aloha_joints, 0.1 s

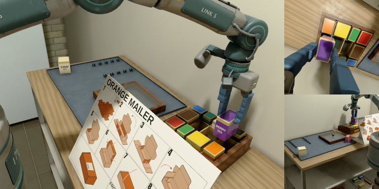R joints 12 64 48 0 68 -27, 765 -151 169, 0 0 -100, -27 96 0, 41. Torso joints 258. Base. Camera 282 -563 565, 38 77 -51, 91 -42 4
[0.203, 1.122, 0.832, 0.002, 1.184, -0.474, 0.45, 0.258, 0.000, 0.000, 0.000]

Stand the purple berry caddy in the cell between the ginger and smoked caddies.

[0.222, 1.171, 0.760, 0.000, 1.205, -0.494, 0.35, 0.258, 0.000, 0.000, 0.000]
